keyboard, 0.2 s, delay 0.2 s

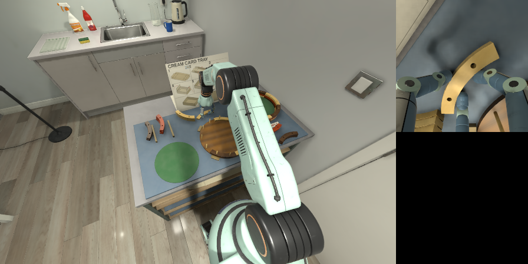R 46 669 659, 0 100 -1, 58 0 -82, 33, tips 0 -24 147, 21 14 146, -21 13 146. Base. Head -22 53. Camera 696, 0 80 60, 100 0 0

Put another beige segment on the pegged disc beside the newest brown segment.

> a1 r32 s11 q4 x16
